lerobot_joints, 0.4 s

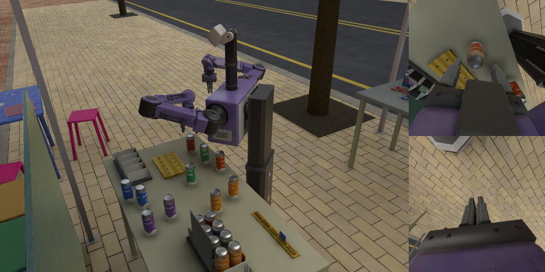R joints 116 98 82 129 48 135 -125, 349 -391 231, 0 -1 -100, 96 30 0, 7. L joints 112 28 76 131 -51 -89 43, 299 33 156, 0 0 -100, -99 -14 0, 72. Torso joints 736. Base. Camera -505 1496 1057, 38 -78 -49, -91 -41 -6
{"right_j1.pos": 116.4, "right_j2.pos": 97.7, "right_j3.pos": 81.6, "right_j4.pos": 128.9, "right_j5.pos": 48.2, "right_j6.pos": 134.7, "right_j7.pos": -124.8, "right_grip.pos": 8, "left_j1.pos": 112.3, "left_j2.pos": 28.1, "left_j3.pos": 75.6, "left_j4.pos": 131.4, "left_j5.pos": -51.0, "left_j6.pos": -88.9, "left_j7.pos": 43.5, "left_grip.pos": 76, "t1.pos": 736.0, "forward.pos": 0.0, "left.pos": 0.0, "turn_left.pos": 0.0}

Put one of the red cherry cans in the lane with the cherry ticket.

{"right_j1.pos": 116.4, "right_j2.pos": 97.8, "right_j3.pos": 81.4, "right_j4.pos": 129.0, "right_j5.pos": 48.2, "right_j6.pos": 134.5, "right_j7.pos": -124.7, "right_grip.pos": 9, "left_j1.pos": 106.6, "left_j2.pos": 27.1, "left_j3.pos": 71.2, "left_j4.pos": 130.9, "left_j5.pos": -60.8, "left_j6.pos": -85.3, "left_j7.pos": 44.9, "left_grip.pos": 76, "t1.pos": 737.1, "forward.pos": 0.0, "left.pos": 0.0, "turn_left.pos": 0.0}
